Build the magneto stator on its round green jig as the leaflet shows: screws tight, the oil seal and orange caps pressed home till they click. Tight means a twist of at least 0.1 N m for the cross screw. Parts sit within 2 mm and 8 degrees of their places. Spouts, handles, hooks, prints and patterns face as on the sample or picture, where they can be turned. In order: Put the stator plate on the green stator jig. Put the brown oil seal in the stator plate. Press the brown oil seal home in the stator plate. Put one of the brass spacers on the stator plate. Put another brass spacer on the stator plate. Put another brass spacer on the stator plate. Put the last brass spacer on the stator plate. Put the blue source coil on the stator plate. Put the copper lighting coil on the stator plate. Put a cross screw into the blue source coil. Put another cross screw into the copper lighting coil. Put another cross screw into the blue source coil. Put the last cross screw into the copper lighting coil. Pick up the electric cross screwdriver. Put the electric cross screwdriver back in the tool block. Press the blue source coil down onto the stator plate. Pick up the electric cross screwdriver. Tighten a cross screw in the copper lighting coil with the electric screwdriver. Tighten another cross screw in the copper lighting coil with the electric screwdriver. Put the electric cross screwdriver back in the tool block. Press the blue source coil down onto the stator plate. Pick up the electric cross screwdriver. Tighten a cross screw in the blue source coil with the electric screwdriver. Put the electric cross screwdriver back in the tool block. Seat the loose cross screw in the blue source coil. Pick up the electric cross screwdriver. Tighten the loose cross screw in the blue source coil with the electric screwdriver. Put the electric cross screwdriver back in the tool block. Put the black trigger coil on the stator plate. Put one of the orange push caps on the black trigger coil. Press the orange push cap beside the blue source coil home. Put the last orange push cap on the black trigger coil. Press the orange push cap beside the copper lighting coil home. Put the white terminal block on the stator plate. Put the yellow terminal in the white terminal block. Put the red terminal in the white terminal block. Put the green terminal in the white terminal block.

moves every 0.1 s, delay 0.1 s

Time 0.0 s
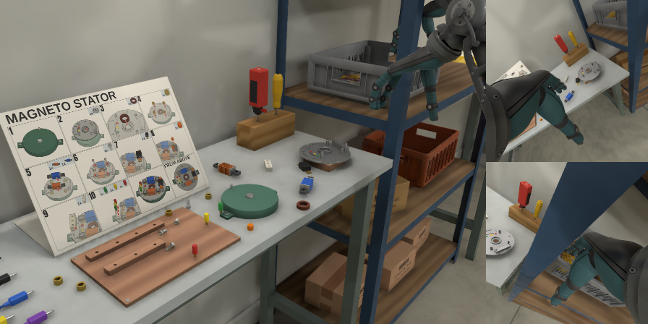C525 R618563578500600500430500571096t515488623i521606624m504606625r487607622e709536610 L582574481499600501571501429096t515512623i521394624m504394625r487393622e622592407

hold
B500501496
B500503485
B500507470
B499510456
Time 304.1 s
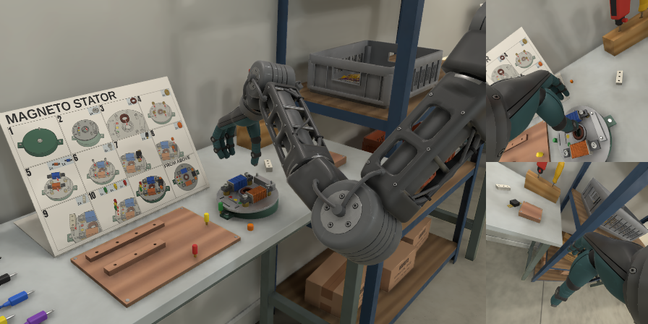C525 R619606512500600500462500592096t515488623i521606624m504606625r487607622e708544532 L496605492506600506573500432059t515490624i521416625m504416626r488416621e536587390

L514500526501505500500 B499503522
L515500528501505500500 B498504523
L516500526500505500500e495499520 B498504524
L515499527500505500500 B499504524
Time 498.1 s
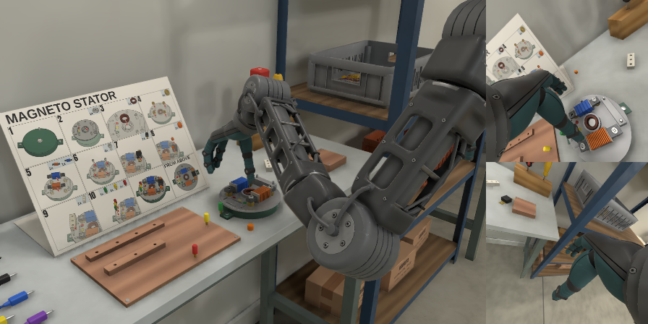C525 R624606507500600500474500597086t515496625i524597625m506598625r490540566e714538517 L491612487500600500573500431096t515511623i521395624m504395626r487400623e535592387

Lr500493499
Lr500495499
Lt500499500i500502501m500501500r500500499
L500493500t500489501i500516501m500512500r500511500
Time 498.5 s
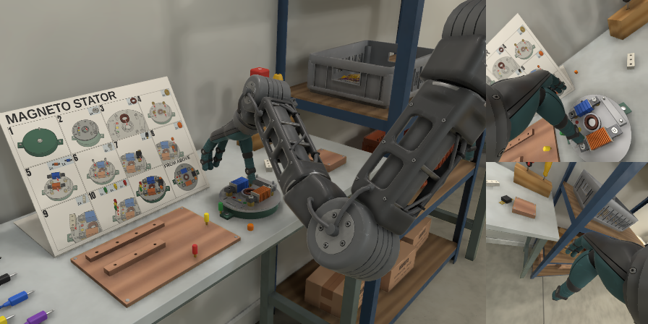C525 R624606507500600500474500597086t515496625i524597625m506598625r490540566e714538517 L491612487500600500573500431096t515512623i521394624m504394625r488394622e535592387

L500481500t500484501r500512500
L499471501t500485501i500511500m500512500r500512500
L499466502501500499500t500489500i500503500m500512500r500512500
L500464505502500498500t500494500i500505500m500505500r500505500e486492511
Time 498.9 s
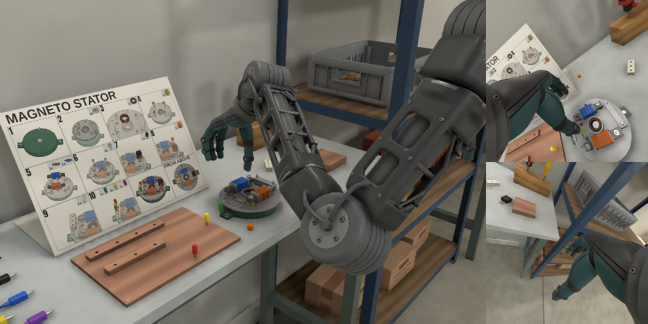C525 R624606507500600500474500597086t515496625i524597625m506598625r490540566e714538517 L491601487500600501573500431069t515494625i521410626m504409625r488410622e532591390

L501463510504500496500m500505500r500505500
L501466518507500494500i500499500m500501500
L502471527510500491500t500492500i500502500m500504500
L503479532512501488500t500499500i500501500m500501500
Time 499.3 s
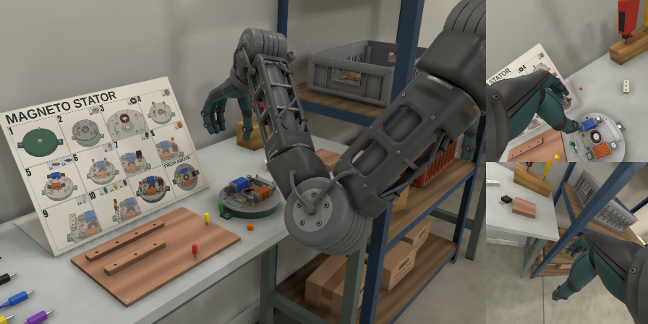C525 R624606507500600500474500597086t515496625i524597625m506598625r490540566e714538517 L492587495509599510573501431062t515490624i521413626m504414625r488414622e527588399

L503488535513501487500t500492500i500507500m500503500
L503495536514500487500t500504500i500501500m500501500
L503499536514500487500i500499500
L503501535514500488500m500499500
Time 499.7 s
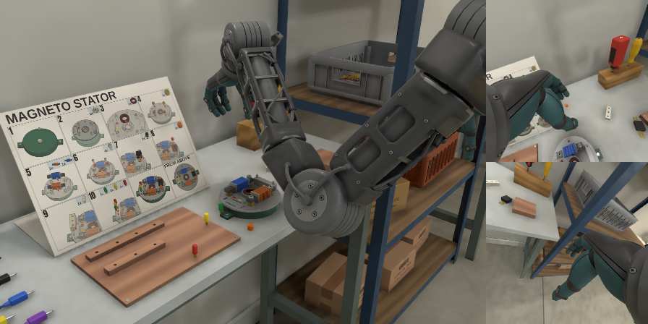C525 R624606507500600500474500597086t515496625i524597625m506598625r490540566e714538517 L494583510528591529572500431058t515489625i521416626m504416625r488415622e529591411

L503502535514500488500
L504502536514500487500
L504502536514500487500
L503502536514500488500
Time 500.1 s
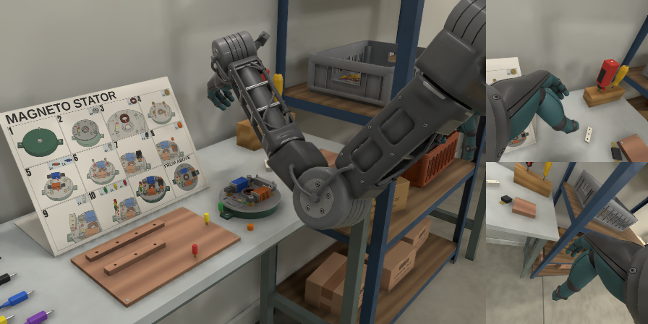C525 R624606507500600500474500597086t515496625i524597625m506598625r490540566e714538517 L496584526545577546572500430061t515491624i521415625m504415625r488415622e535593421

L503503536514500488500
L504502536514500487500
L504502536514499487500
L504502536513499487500
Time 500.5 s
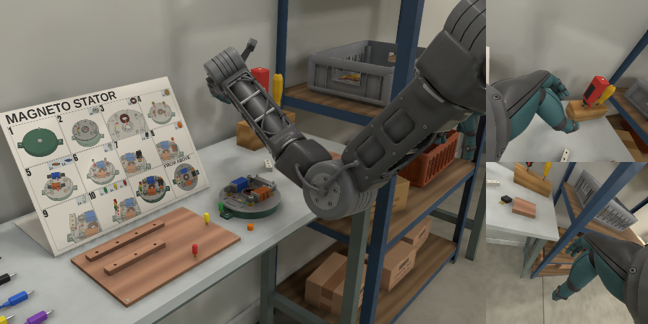C525 R624606507500600500474500597086t515496625i524597625m506598625r490540566e714538517 L498584542557556560572501430061t515491624i521415625m504415625r488415622e540593431

L504503536513500487500
L504502536514500488500
L504502536514500488500
L504504537514500487500
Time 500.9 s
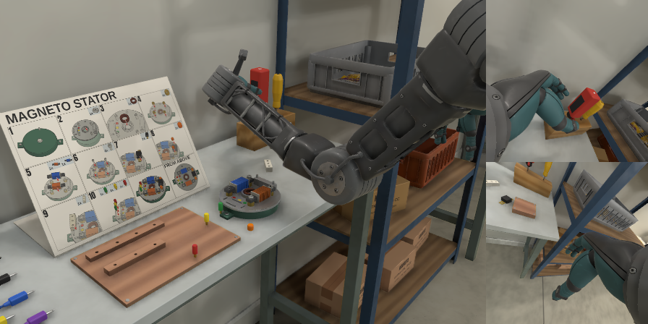C525 R624606507500600500474500597086t515496625i524597625m506598625r490540566e714538517 L500584558566531568572501430061t515491624i521415625m504415625r488415622e545590442

L504507537513500487500e503485526
L504513529510499490500e499487519
L501520516506499494500
L501518506
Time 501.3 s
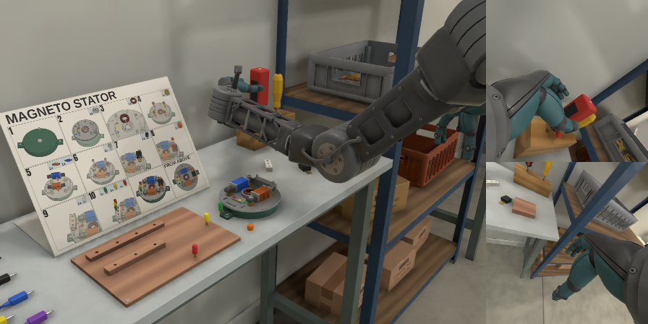C525 R624606507500600500474500597086t515496625i524597625m506598625r490540566e714538517 L501589570569510572572501431061t515491624i521415625m504415625r488415622e546585451

L500509502
hold
hold
L500500499
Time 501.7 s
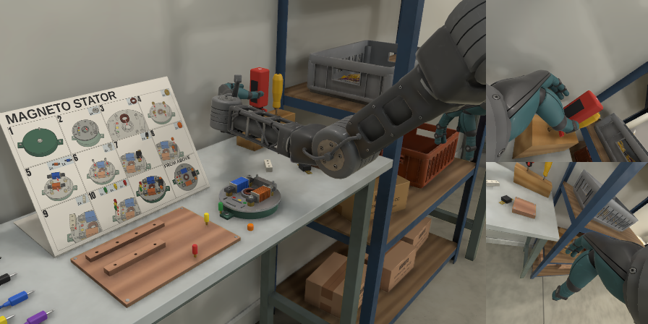C525 R624606507500600500474500597086t515496625i524597625m506598625r490540566e714538517 L501591571569510572572501431061t515491624i521415625m504415625r488415622e546584452

hold
hold
hold
L505500505
L511500510501500500500
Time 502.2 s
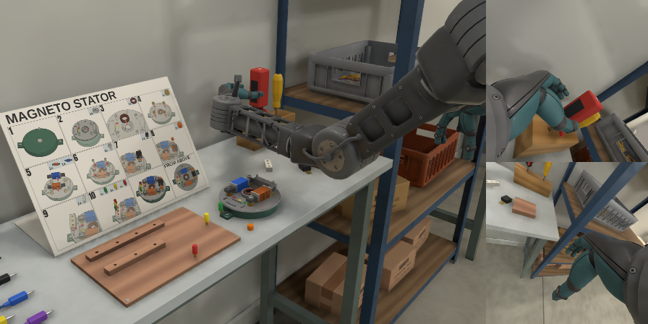C525 R624606507500600500474500597086t515496625i524597625m506598625r490540566e714538517 L502591571569510572572501431061t515491624i521415625m504415625r488415622e546584452

L513499513
L512499512
L509500509
L506501506
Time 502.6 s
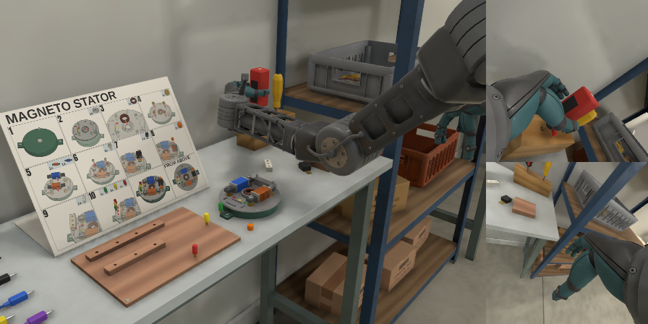C525 R624606507500600500474500597086t515496625i524597625m506598625r490540566e714538517 L507591576569509572572501431061t515491624i521415625m504415625r488415622e549583455

L503500503
hold
hold
hold
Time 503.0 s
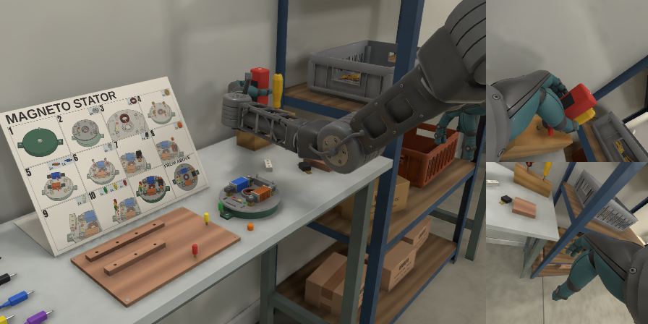C525 R624606507500600500474500597086t515496625i524597625m506598625r490540566e714538517 L508591577569509572572501431061t515491624i521415625m504415625r488415622e549583455

Lt500495500i500505500m500505500r500505500
hold
Lt500495500m500505500r500505500
Lt500496500i500505500m500505500r500505500
Lt500496500i500505500m500505500r500505500
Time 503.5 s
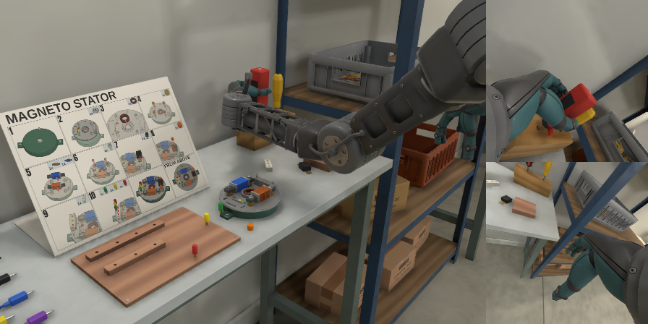C525 R624606507500600500474500597086t515496625i524597625m506598625r490540566e714538517 L508591577569509572572501431051t515486624i521420626m504420625r488420622e549583455

Lt500496500i500505500m500505500r500505500
Lt500496500i500505500m500505500r500505500
Lt500496500i500505500m500505500r500505500
Lt500496500i500506500m500501500r500505500
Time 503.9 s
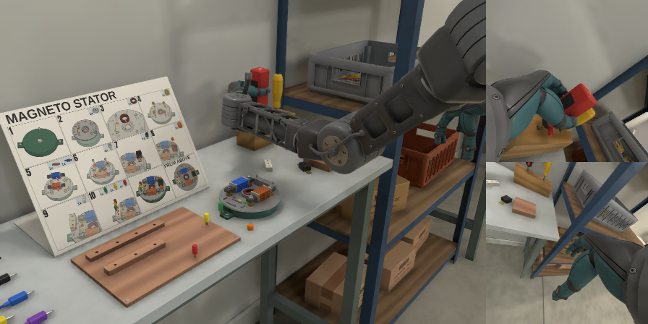C525 R624606507500600500474500597086t515496625i524597625m506598625r490540566e714538517 L508591577569509572572501431042t515482625i521425626m504425626r488425622e549583455

L501500500t500493499i500504499m500502499r500501500
Lt502475494i500513497m500507498r500504499
Lt504460485i500522493m500513496r500506498
Lt505456481i499526491m500514495r500508498
Lt505456481i499527491m500516495
hold
Lm501516495
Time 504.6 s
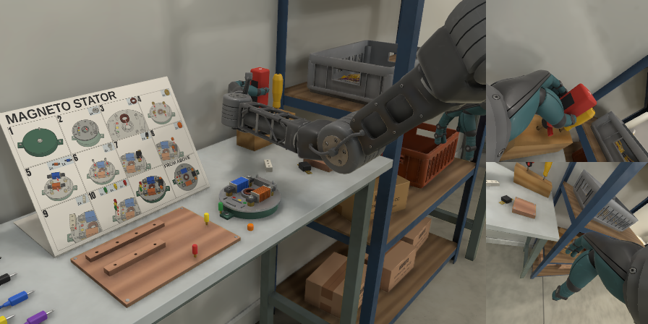C525 R624606507500600500474500597086t515496625i524597625m506598625r490540566e714538517 L508591577569509572572502431035t515478624i521428625m504428625r487427622e549583455

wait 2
L500498500
L500495500
L500492500
L500487500
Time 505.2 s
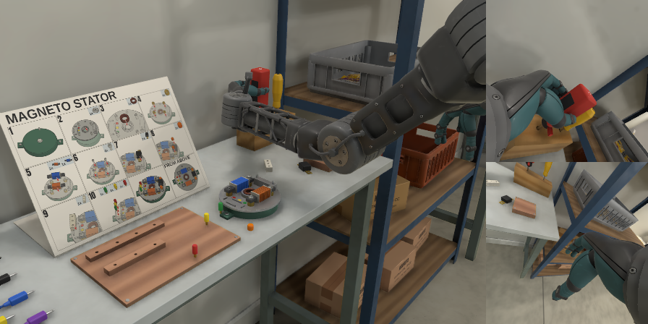C525 R624606507500600500474500597086t515496625i524597625m506598625r490540566e714538517 L508590577569510572572501431035t514478624i521428625m504427625r487427622e549583455

L500481501
L499475501m501516495r501507498
L498468501e492500495
L498462502e489499494
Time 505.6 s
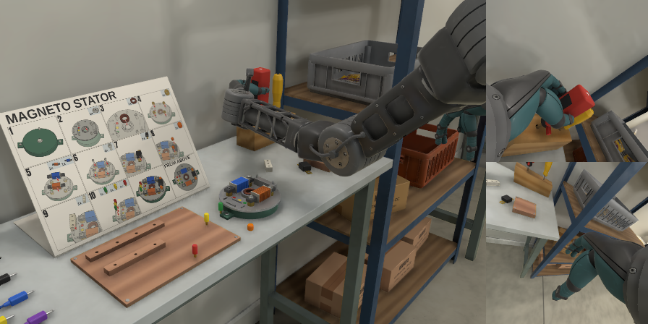C525 R625606507500600500474500597086t515496625i524597625m506598625r490540566e714538517 L509589576569512572572498431035t509476623i519426626m502425626r486424622e548584454

L497456502t510459482r502508498
L496451503
L497475502
L501490498t504457481m501516495r500505499
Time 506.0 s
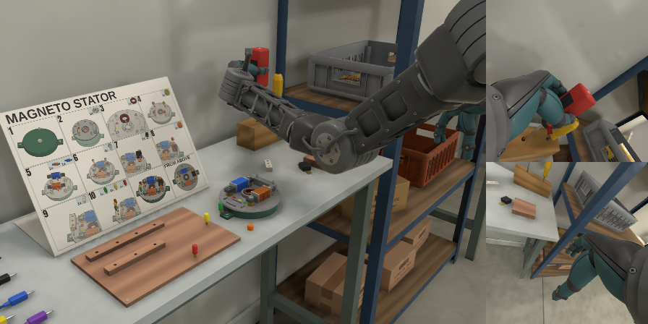C525 R624606508500600500474500597086t515496625i524597625m506598625r490540566e714538517 L508575577569510572572501431035t514477624i520426626m504426626r487425621e545583453

L501490499
L499492501
L499495501
Lt504458481
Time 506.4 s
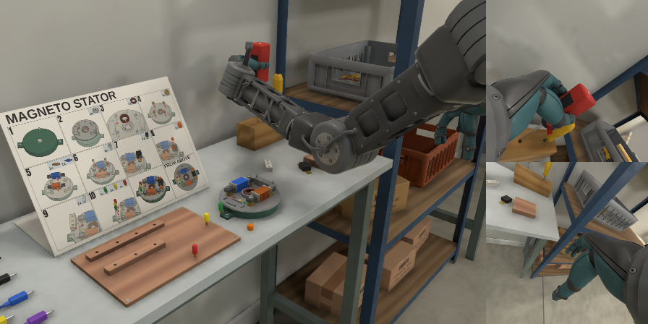C525 R624606507500600500474500597086t515496625i524597625m506598625r490540566e714538517 L508572577569509572572502431035t513477624i521426626m504426626r487425621e545583453

hold
hold
hold
L499488498
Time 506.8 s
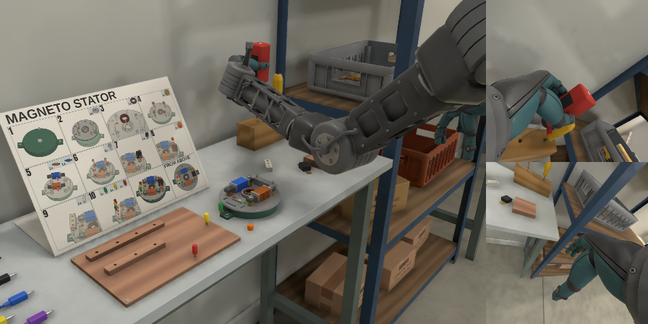C525 R624606507500600500474500597086t515496625i524597625m506598625r490540566e714538517 L508572577569509572572501431035t513477624i521427626m504426626r487425621e545583453

L499477493500501500500
L497478478
L495487462500502500500
L495495451500503500500t504458482r501505499
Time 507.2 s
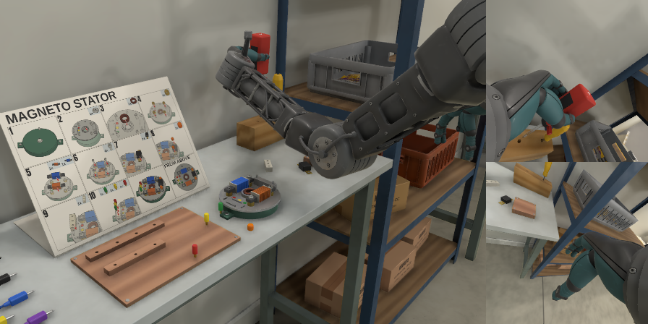C525 R624606507500600500474500597086t515496625i524597625m506598625r490540566e714538517 L507565568570510571571501430035t513477624i521427626m504426626r487425621e543587447

L494497449500503500500
L494498449500503500500
L494499448500503499500
L494500447500503499500
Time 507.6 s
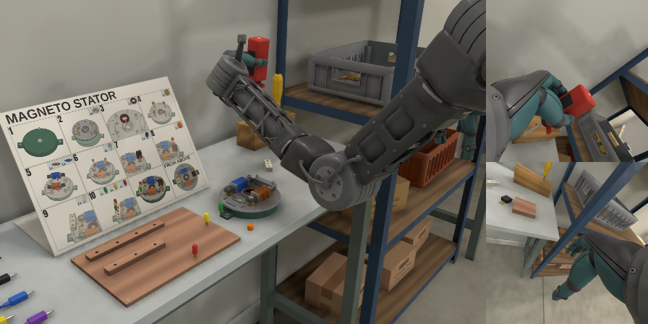C525 R624606507500600500474500597086t515496625i524597625m506598625r490540566e714538517 L505564546573510568568501427035t511477624i521427626m504426626r488424621e542594431

L493500448501503500500
L493499448501503500500t505457481
L493499448500503499500
L494499448500503499500
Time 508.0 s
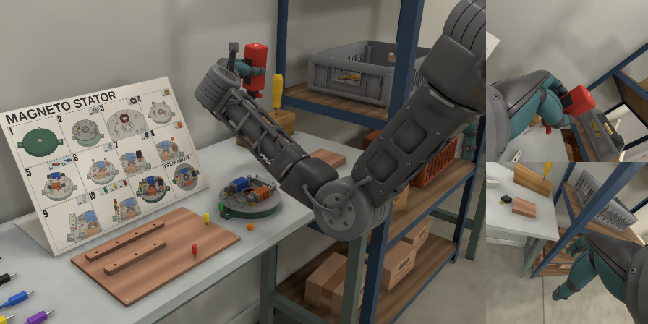C525 R624606507500600500474500597086t515496625i524597625m506598625r490540566e714538517 L503564523575510565566501425035t510477624i521427626m504426626r488424622e542598416

L494500448500503500500e506506472
L493503450500503500500
L494507454501503500500
L495516464
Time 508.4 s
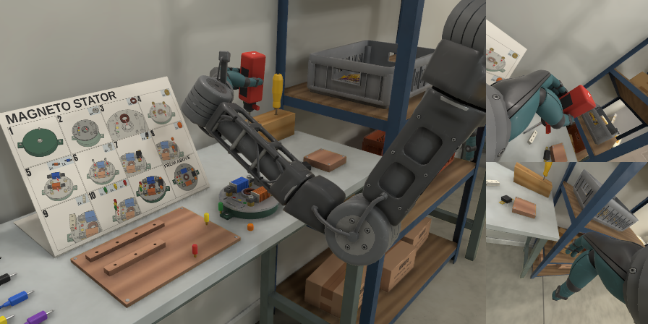C525 R624606507500600500474500597086t515496625i524597625m506598625r490540566e714538517 L501565502577510563563501422035t510477624i521428626m504426626r488424622e545600405

L497525476
L498528488500501499500
L499523495
L499513499
